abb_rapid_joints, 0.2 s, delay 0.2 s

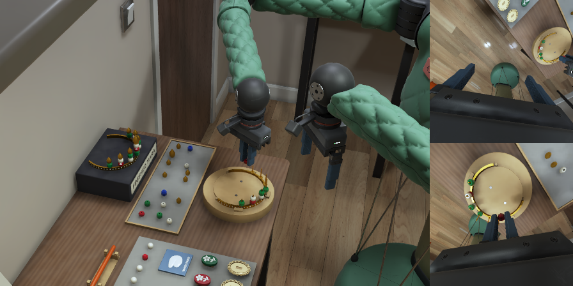R joints 89 40 -97 118 -95 84 -128, 653 -80 924, 0 0 -100, 46 -89 0, 15. L joints 99 55 -85 126 -79 97 -108, 608 206 1121, 0 0 -100, 0 -100 0, 110. Torso joints 660. Base. Camera 1145 1067 1948, -26 -74 -62, -95 31 3
T_ROB_R: MoveAbsJ [88.5,39.7,-96.7,118.2,-95.3,83.8,-128.3], vmax, fine, tool0;
T_ROB_R: g_MoveTo 15.5;
T_ROB_L: MoveAbsJ [99.1,54.9,-85.0,125.7,-78.9,96.9,-108.3], vmax, fine, tool0;
T_ROB_L: g_MoveTo 110.0;
Set_torso [660.3];
Set_base [0.0,0.0,0.0];

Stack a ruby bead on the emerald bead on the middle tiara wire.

T_ROB_R: MoveAbsJ [87.9,34.5,-96.4,120.5,-96.1,84.5,-125.1], vmax, fine, tool0;
T_ROB_R: g_MoveTo 9.8;
T_ROB_L: MoveAbsJ [99.1,54.8,-85.1,125.7,-78.9,96.9,-108.2], vmax, fine, tool0;
Set_base [0.2,0.1,0.0];
